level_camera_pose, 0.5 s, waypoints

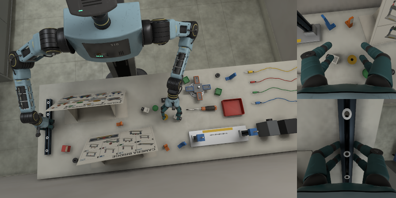R -638 1295 131, 1 99 -12, -100 0 -9, 23, tips 19 -18 130, 19 21 131, -19 20 131, -19 -19 131. L 145 1196 182, -3 71 -71, -100 0 4, 67, tips 18 42 131, 19 -42 131, -19 -41 131, -19 43 131. Base. Camera 1315, 1 97 24, 100 -1 0
R340824283501599488400500491023t500500500i500500500m500500500r500500500 L536799296497571429400500504067t500500500i500500500m500500500r500500500 B500500500

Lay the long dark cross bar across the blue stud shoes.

R340813283502599487400501491008t500530483i500454468m500455469r500543470 L536799296497571429400500504068i500499500m500499500
